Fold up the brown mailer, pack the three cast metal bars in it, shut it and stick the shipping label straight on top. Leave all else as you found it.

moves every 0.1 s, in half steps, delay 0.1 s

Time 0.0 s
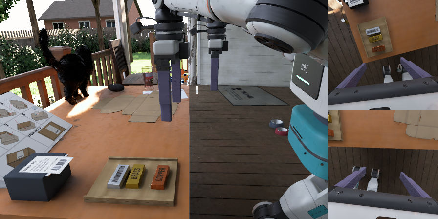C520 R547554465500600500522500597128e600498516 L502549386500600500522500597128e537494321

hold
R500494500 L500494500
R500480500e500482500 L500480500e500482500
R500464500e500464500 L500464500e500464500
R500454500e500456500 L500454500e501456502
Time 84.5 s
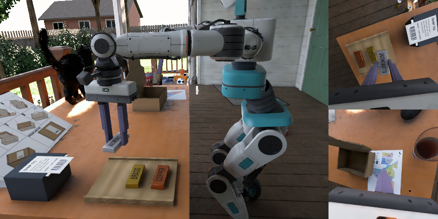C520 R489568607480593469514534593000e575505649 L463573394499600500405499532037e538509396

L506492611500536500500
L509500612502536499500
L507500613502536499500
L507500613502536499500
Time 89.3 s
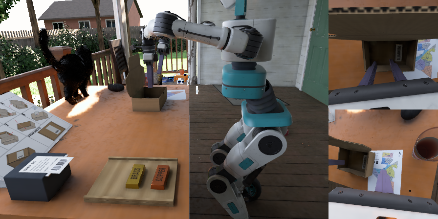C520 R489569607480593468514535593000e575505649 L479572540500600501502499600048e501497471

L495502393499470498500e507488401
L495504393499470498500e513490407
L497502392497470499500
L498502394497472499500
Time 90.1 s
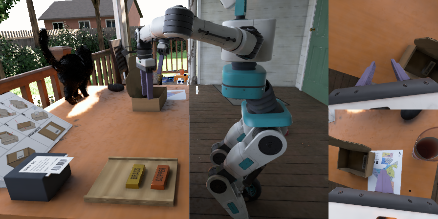C520 R489569607480593469514535593000e575505649 L478573492500600501458499591059e510496427

L496500394499472498500
L496500394499472498500
L496500394498472501500
L496500394498470501500
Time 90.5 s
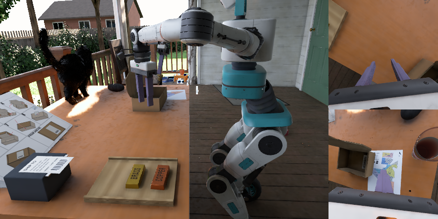C520 R489569607480593469514535593000e575505649 L477573469500600501439499579059e521499411

L496500394497470499500
L496500394497472499500
L496500394498472501500
L496500394498470501500
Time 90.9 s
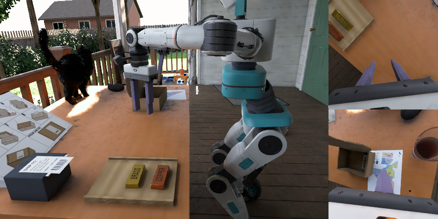C520 R489569607480593469514535593000e575505649 L477573445500600501423500564059e534506399

L496500394499470498500
L496500394499472498500
L496502394498472501500
L494500395498472501500
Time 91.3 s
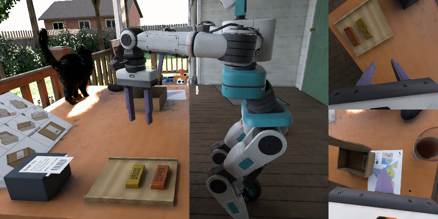C520 R489569607480593469514535593000e575505649 L476573422500600501410500544059e544512393

L496500394497470499500
L497502396498470501500
L495512399498472501500
L493528404498474501500
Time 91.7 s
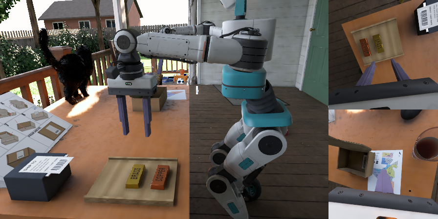C520 R489569607480593469514535593000e575505649 L476573398500600501403500523059e550515390

L494558427498482501500
L495578455
L497554480498498501500
L498516494
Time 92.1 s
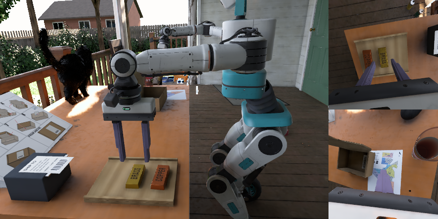C520 R489569607480593469514534593000e575505649 L475586384501600501401501512059e550516390

L498500501
hold
hold
hold
L500532500
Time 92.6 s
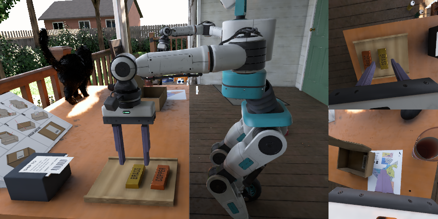C520 R489569607480593469514534593000e575505649 L475587384500600500401500512059e550516390

L500562500
L500558500
L500536500
L503516501
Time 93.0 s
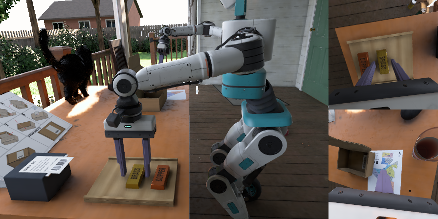C520 R489569607480593469514534593000e575505649 L475597384500600500401500512059e548516391

L502504499
hold
L500500500500500500460
L500500500500500500460
L500500500500500500460
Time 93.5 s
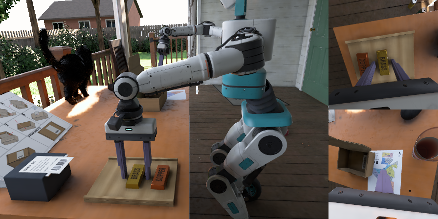C520 R489569607480593469514534593000e575505649 L475598384500600500401500512059e548517391

hold
L500500500500500500460
L500500500500500500463
hold
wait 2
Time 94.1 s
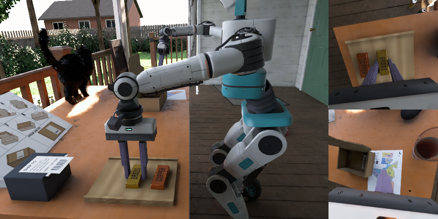C520 R489569607480593469514534593000e575505649 L475598384500600500401500512037e548516391

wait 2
L500452506
L503404514500502500500
L502384523500516500500
L501392532500532500500
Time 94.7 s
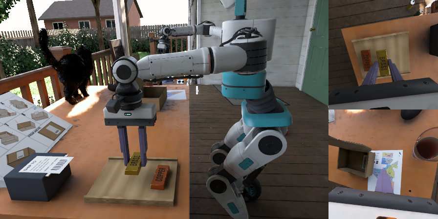C520 R489568607480593469514534593000e575505649 L475585386500600500401500514037e550516390

L497418559500538500500
L495446588500538500500
L495470605500540500500
L496488611500540500500
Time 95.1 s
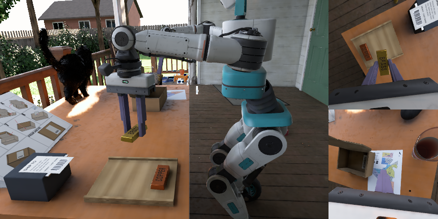C520 R489569607480593469514534593000e575505649 L475570401500600500409500541037e549515390

L496496613502538499500
L496498613502538499500e465480520
L496498613502538499500e459478522
L496496611500538500500e453476529
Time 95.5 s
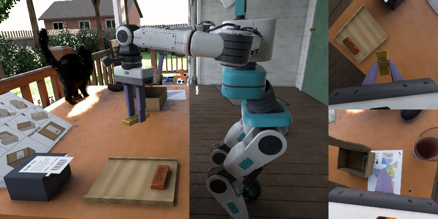C520 R489568607480593469514534593000e575505649 L473570426500600499426500567037e542512393

L496496611500538500500
L494496612502538499500
L494498612503538501500
L496498611501538502500
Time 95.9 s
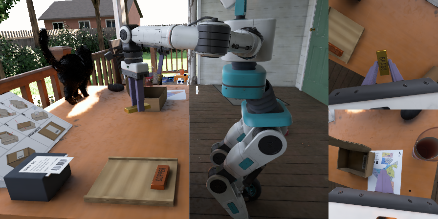C520 R489569607480593469514534593000e575505649 L472570451501600500448501586037e530507401

L496496611500538500500e445478558
L496496611502538499500e446474566
L496496611503538501500
L495496609501538502500
